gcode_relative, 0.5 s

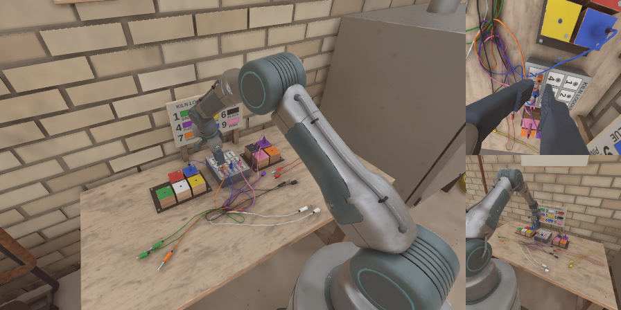R 697 3 139, 2 -21 -98, 99 -11 5, 19. Base. Camera 45 324 760, 66 -40 -64, -54 -84 -3

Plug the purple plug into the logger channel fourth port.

G91 G1 X-12.8 Y-24.2 Z11.2 A-9.4 B10.5 C25.5 S18.5
